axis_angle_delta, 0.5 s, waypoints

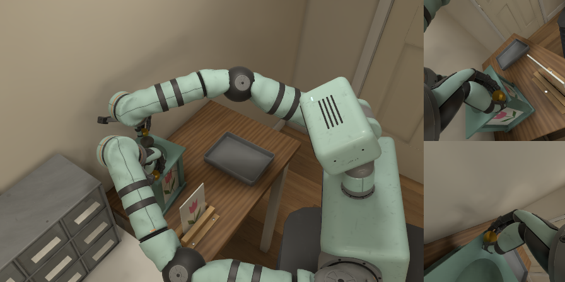R 663 -179 196, 0 0 -100, 6 -100 0, 22, tips 13 20 105, 21 55 106, 5 55 106. L 576 -32 197, 0 0 -100, 22 97 0, 24, tips 13 -21 105, 20 -57 105, 6 -57 106. Base. Camera 282 552 990, 16 -67 -72, -97 -23 0

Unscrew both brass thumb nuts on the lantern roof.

right position: 0.0 0.0 0.0; rotation: 0.00 0.03 1.00 3.0; gripper: 0.5; thumb: 0.1 1.2 -0.3; index: -0.1 -0.5 -0.2; middle: 0.0 -0.6 -0.3
left position: 0.0 0.0 0.0; rotation: 0.00 0.02 1.00 3.3; gripper: 0.6; thumb: 0.1 -1.4 -0.4; index: -0.1 0.6 -0.2; middle: 0.0 0.7 -0.3
base: 0.0 0.0 0.0
